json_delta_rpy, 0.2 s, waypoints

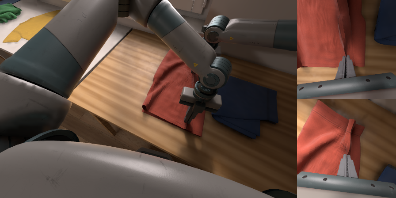R 656 -106 23, 17 3 -98, 12 -99 -1, 2. L 356 -100 22, -16 1 -99, -6 -100 0, 3. Base. Camera 121 16 536, 49 13 -86, 25 -97 0

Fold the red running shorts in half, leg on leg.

{"right": {"position": {"x": -0.1, "y": -1.1, "z": 8.9}, "rotation": {"roll": 0.6, "pitch": -0.2, "yaw": 0.0}, "grip": 0.00}, "left": {"position": {"x": -0.8, "y": -2.3, "z": 9.2}, "rotation": {"roll": 0.5, "pitch": 0.2, "yaw": 0.0}, "grip": 0.04}}
